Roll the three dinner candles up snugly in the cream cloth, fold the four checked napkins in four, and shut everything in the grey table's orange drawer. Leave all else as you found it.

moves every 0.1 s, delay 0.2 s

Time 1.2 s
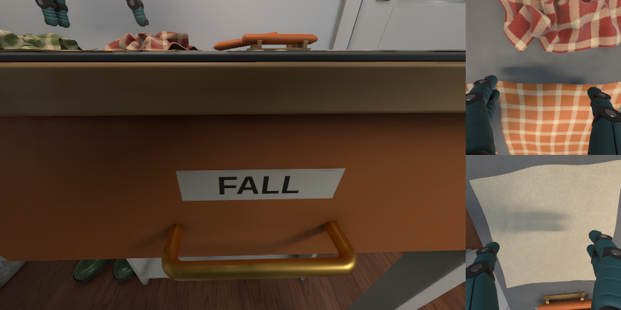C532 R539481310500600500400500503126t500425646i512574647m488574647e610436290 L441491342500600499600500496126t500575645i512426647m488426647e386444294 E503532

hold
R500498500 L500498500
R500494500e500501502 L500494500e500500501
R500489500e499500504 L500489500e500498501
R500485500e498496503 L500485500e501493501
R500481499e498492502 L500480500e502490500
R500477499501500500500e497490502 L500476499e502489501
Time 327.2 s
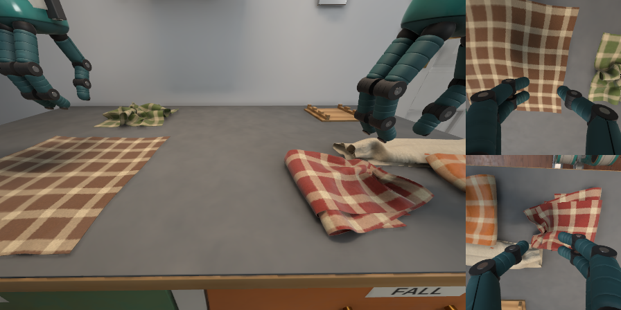C530 R547516297501600500400501491042t500470646i512529647m488529647e620455272 L430514324499600500500500600040t500529645i512472647m488472647e376451273 E500530

hold
hold
R504510501t500502500i500499500m500499500
R507519502t500501500
R510525502e506507494
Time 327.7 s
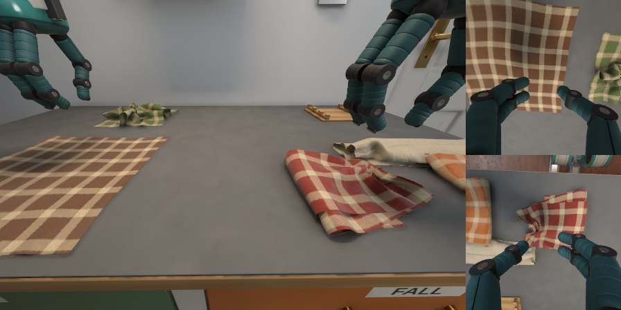C530 R544514296500600501400500491042t500470646i512529647m488529647e617454276 L430514324500600500501500600040t500529645i512472647m488472647e376451272 E500530

R511527502
R509527502
R506523502
R503517501
R502512500
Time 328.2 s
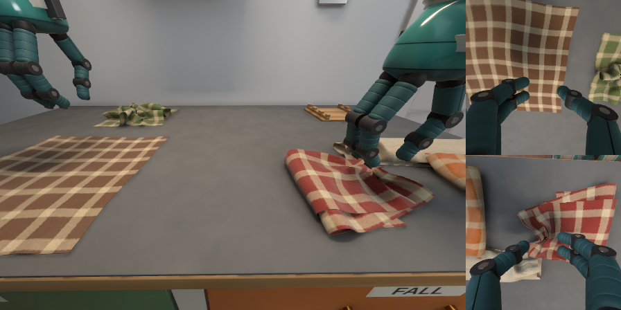C530 R549528297500600501400500491040t500471646i512528647m488528647e620459273 L430514324500600500501500600040t500529645i512472647m488472647e376451272 E500530

R500509500
R500508500
R500506500
R500505500t500501500
R499503500t500505499i500497499m500497499
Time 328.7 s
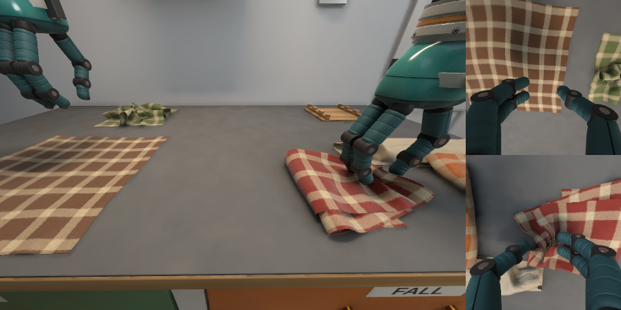C530 R550534297500600501400500491040t500471646i512528647m488528647e620462273 L430514324500600500500500600040t500529645i512472647m488472647e376451272 E500530

R498501500t500504500i500496500m500496500
Rt500505499i500496500m500496500
R499499500t500511497i500492498m500491498
R498500500t500501500i500499500m500499500
R498500499t500506499i500495499m500495499
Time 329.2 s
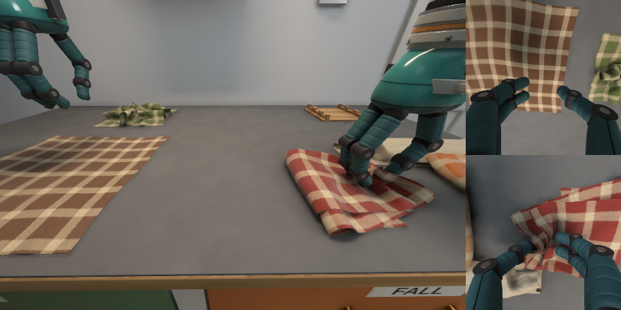C530 R549535298500600501400500491031t500476645i512524646m488525647e620463273 L430514324500600500500500600040t500529645i512472647m488472647e376451272 E500530

Rt500500502i500499501m500499501
R499500500t500502501i500497501m500497501
R498500500t500501501i500497501m500497501
R498500500t500504500i500496500m500495500
R498500500t500505500i500495500m500495500
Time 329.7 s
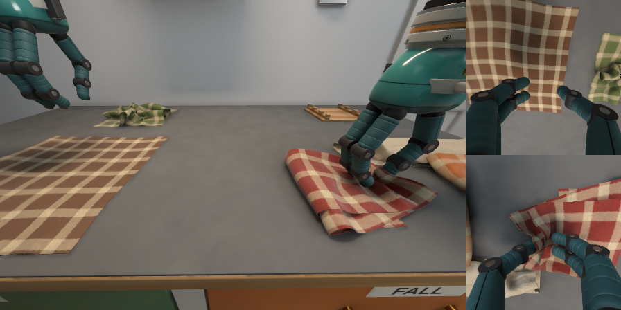C530 R548535297500600501400500491021t500481645i512520646m488520647e619463274 L430514324500600500501500600040t500529645i512472647m488472647e376451272 E500530

Rt500505500i500495500m500495500
R499500500t500505500i500495500m500495500
R499500500t500505500i500495500m500494500
R499500500t500505500i500495500m500494500
R499500500t500505500i500495500m500494500
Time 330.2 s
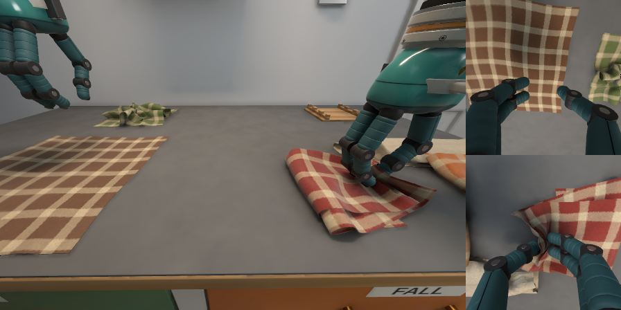C530 R548535297500600501400500491008t500488645i512513647m488513647e619464275 L430514324500600500501500600040t500529645i512472647m488472647e376451272 E500530

Rt500505500i500495500m500494500
Rt500505500i500495500m500494500
Rt500506499i500494499m500493499
Rt500502499i500493499m500493499
Ri500492499
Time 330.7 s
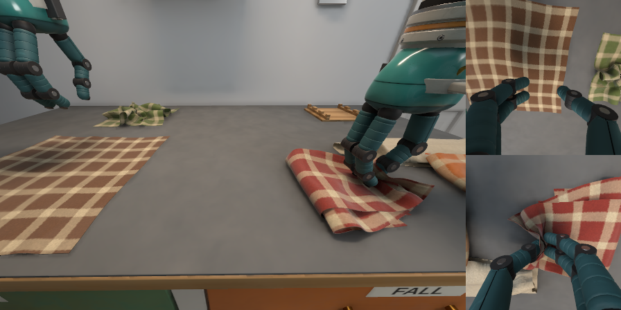C530 R547535297500600501400500491000t500492647i512509648m488507648e619464275 L430514324500600500501500600040t500529645i512472647m488472647e376451272 E500530

Rt500505498i500495498m500495498
R500500500t500516493i500489494m500488494
R499498500500500501500t500525487i500483490m500481490
R498495500499500503500t500529483i500478488m500477487
R497492500499500504500
R496490500500500504500
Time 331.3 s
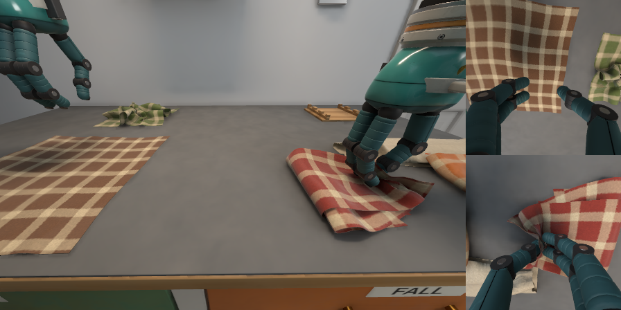C530 R547534297499600501400499491000t500493647i512506647m488505648e619463275 L430514324500600500501500600040t500529645i512472647m488472647e376451272 E500530

R494489499500500503500
R492487499500500503500
R488485499500500504500
R486484499499500504500
R486486498499500504500
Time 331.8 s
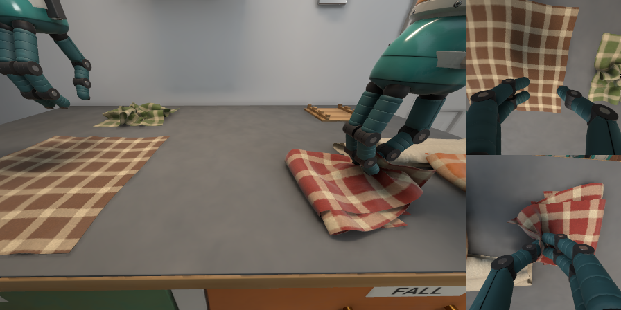C530 R544529297493600500401493491000t500493646i512506647m488505648e620461274 L430514324500600500501500600040t500529645i512472647m488472647e376451272 E500530

R486486499500500504500
R486489498500500505500
R485491498499500505500
R485492498499500505500
R485493497499500505500e498497503
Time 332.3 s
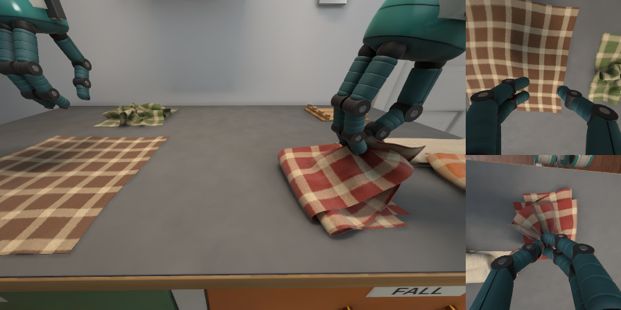C530 R536521296485599499402485491000t500493646i512506647m488505648e618459276 L430514324500600500500500600040t500529645i512472647m488472647e376451272 E500530

R488494497500500505500
R491495498500500504500
R495498499
hold
hold
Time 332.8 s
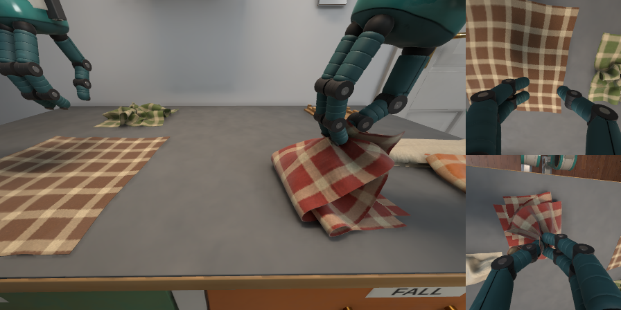C530 R529518295476597499403476491000t500493646i512506647m488504648e616459277 L430514324500600500500500600040t500529645i512472647m488472647e376451272 E500530

hold
hold
R494497500500500499500
R488493500500500497500
R483490500500500496500
R480490499501500496500
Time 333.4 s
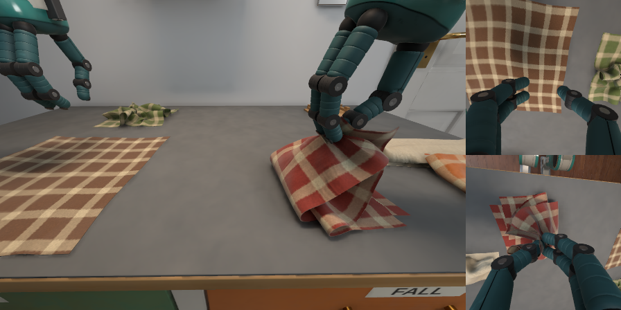C530 R527517295477597498403477491000t500493646i512506647m488504648e615459279 L430514324500600500500500600040t500529645i512472647m488472647e376451272 E500530

R479492499501500495500
R478494499500500494500
R476497499500500492500
R474500498501500491500
R476502498501500491500
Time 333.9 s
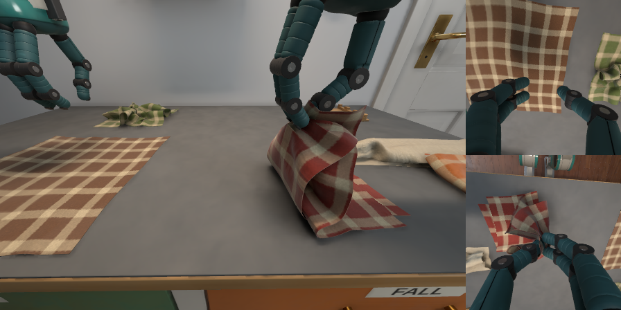C530 R516512294487599499401487491000t500493646i512506647m488505648e601457290 L430514324499600500501500600040t500529645i512472647m488472647e376451272 E500530

R483503498501500493500
R497504499500500499500
R510504501500500506500
R520505502500500511500
R524507502499500514500e548508475
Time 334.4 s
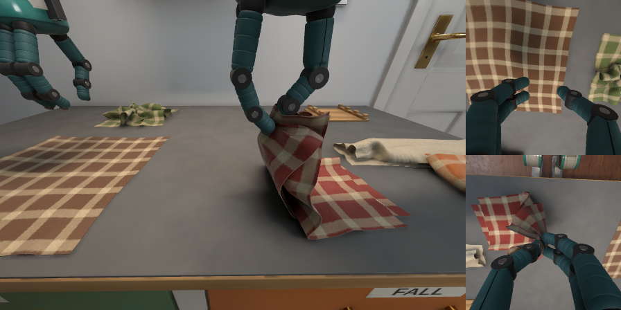C530 R509514294497600500400497491000t500493646i512506647m488505648e585457298 L430514324500600500501500600040t500529645i512472647m488472647e377451272 E500530

R524509502498500514500
R522509502498500513500
R521510502499500513500
R521512502499500512500
R521512502499500512500
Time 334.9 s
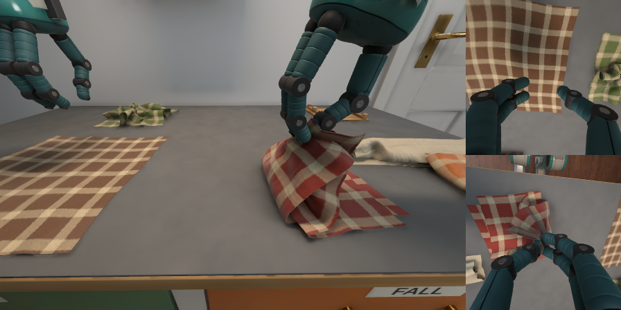C530 R519517295475597498404475491000t500493646i512506647m488504648e609461284 L430514324500600500501500600040t500529645i512472647m488472647e376451272 E500530

R519512502499500511500
R518512501499500510500
R516512501499500509500
R515512502500500508500
R515513502500500508500
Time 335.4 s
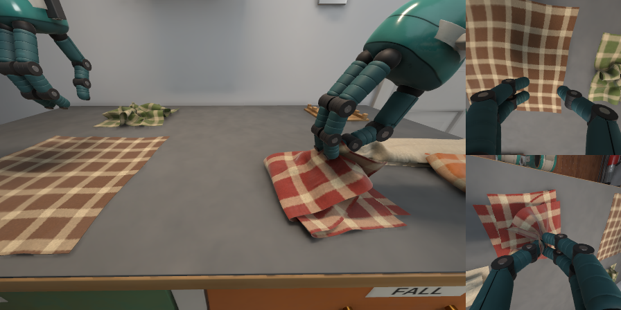C530 R530524296453588496412452492000t500493646i512506647m488504648e625464267 L430514324500600500501500600040t500529645i512472647m488472647e376451272 E500530

R514512501499500507500
R512511501499500506500
R509509501499500505500
R507507501500500504500
R504504500
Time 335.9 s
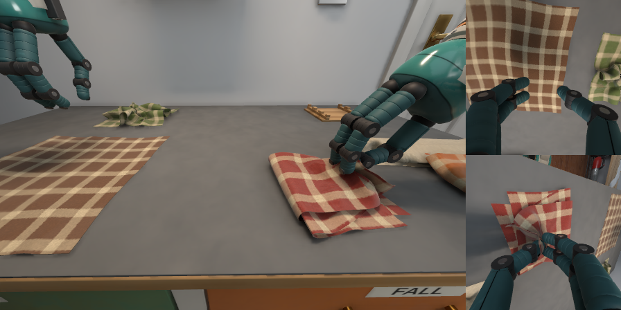C530 R537530296441581495420441493000t500493646i512506647m488504648e631464257 L430514324500600500500500600040t500529645i512472647m488472647e376451272 E500530

R501502499500500501500
R500500500
hold
R500500500500500499500
R499502498500500493500
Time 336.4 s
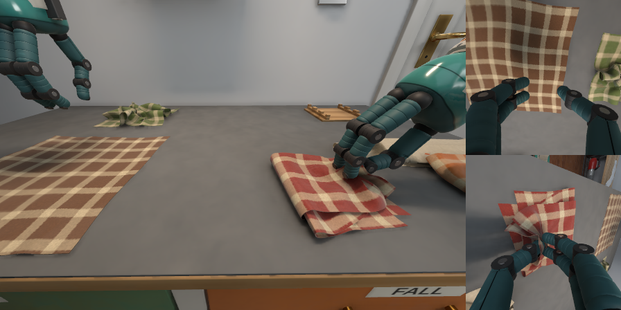C530 R539532297438579496422438493000t500493646i512506647m488504648e632465254 L430514324500600500500500600040t500529645i512472647m488472647e376451272 E500530

R499504496501500487500t500527484i500479489m500478488
R502505497501500483500t500519488i500486492m500486491
R506505498501500482500t500508495i500494496m500495496e490498518
R505504499502500482500t500491499i500509499m500510499e488500520
R503503500502500482500t500496500i500502500m500504500e484502524
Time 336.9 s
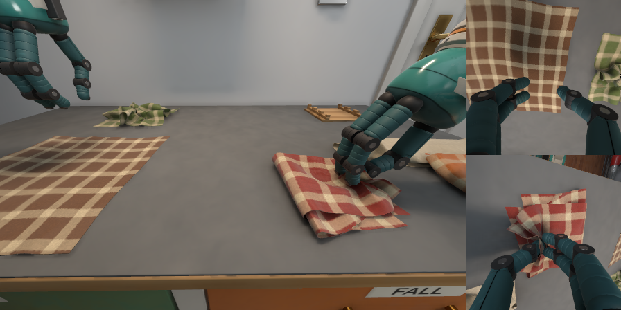C530 R539534295455589496411455492000t500493646i512507647m488505647e630465259 L430514324500600500501500600040t500529645i512472647m488472647e376451272 E500530

R502503500501500481500t500487501i500511501m500512500
R502501500501500482500t500493500i500505500m500505500
R502500500502500484500t500485500i500511500m500512500
R502500500502500485500t500491501i500503500m500503500
R502499500501500488500t500489500i500510500m500510500
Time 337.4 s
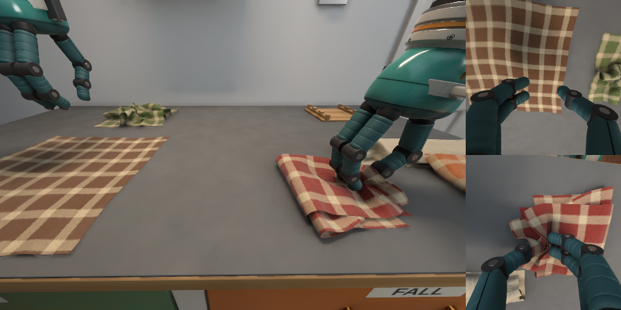C530 R542535295485599499402485491012t500485645i512515647m488515647e621466271 L430514324500600500500500600040t500529645i512472647m488472647e376451272 E500530

R502498500501500490500t500497500i500505500m500505500
R503499500500500493500t500491500i500512500m500512500
R503498500500500497500
R501494500t500495500
R499488500t500498500
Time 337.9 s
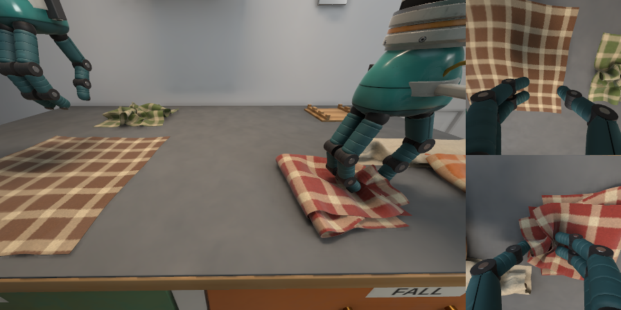C530 R544535295506600501401506491040t500470645i512527647m488527647e614467280 L430514324500600500501500600040t500529645i512472647m488472647e376451272 E500530

R497480499
R496474498500500502500
R494471498500500503500
R492472497499500504500
R490474498499500504500
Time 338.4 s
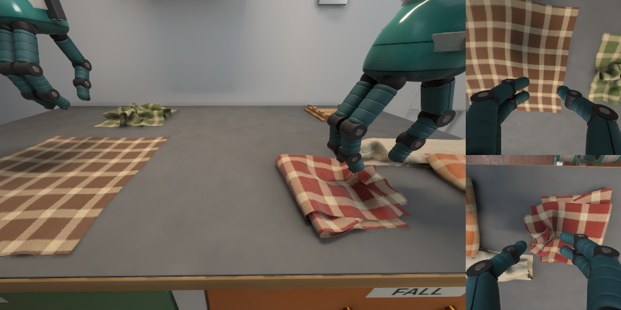C530 R543525295505600501401505491048t500467645i512532647m488532647e614462280 L430514324500600500501500600040t500529645i512472647m488472647e376451272 E500530

R490478499
R493487499500500501500
hold
hold
hold
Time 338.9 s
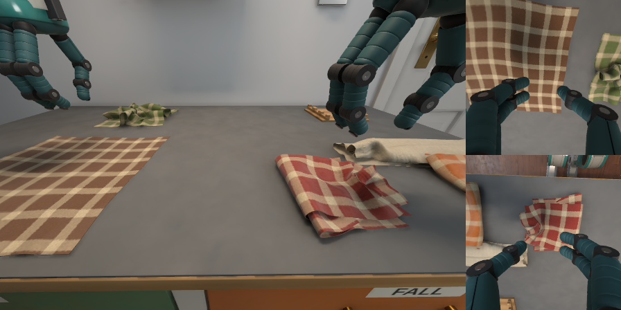C530 R538514294500600501400500491048t500467645i512532647m488532647e613457281 L430514324500600500500500600040t500529645i512472647m488472647e376451272 E500530

hold
R501503501500504500500t500499500i500501500m500501500
R502506501500508501500
R503507500500511501500t500499500
R503507500500513500500i500501500
R502509501500515500500e503499498
